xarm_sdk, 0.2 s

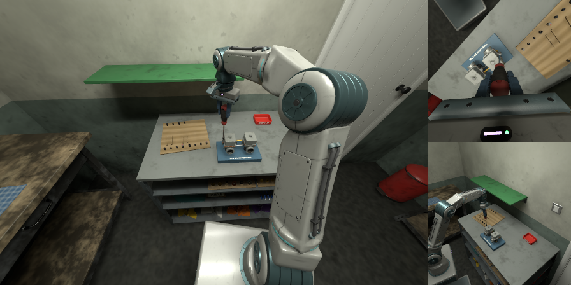R 554 188 297, 5 -3 -100, 42 91 0, 31. Camera 4 161 672, 69 9 -72, 13 -99 0
arm.set_servo_cartesian([553.5, 188.1, 297.3, -179.8, 3.1, 155.2])
arm.set_gripper_position(242)

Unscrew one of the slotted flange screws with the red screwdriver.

arm.set_servo_cartesian([555.9, 189.4, 297.1, -179.8, 3.2, 127.1])
arm.set_gripper_position(175)
